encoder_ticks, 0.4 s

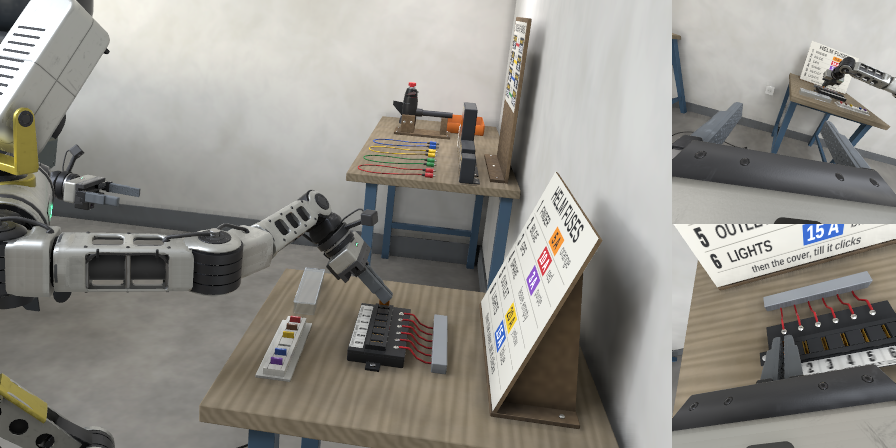R joints 88 10 -84 58 -139 82 77, 689 -127 57, 64 -33 -69, -46 -89 0, 4. L joints -28 16 79 128 118 -81 136, 253 411 104, 89 -45 -7, -44 -89 8, 110. Torso joints 222. Base. Camera 172 -1259 572, 33 90 -30, 95 -32 7
3049,2164,1087,2705,465,2977,2924,4,1731,2234,2942,3506,3392,1130,3597,110,222,0,0,2048

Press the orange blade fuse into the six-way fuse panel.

3035,2163,1081,2702,456,2964,2933,0,1731,2235,2940,3506,3391,1131,3598,110,221,0,0,2048
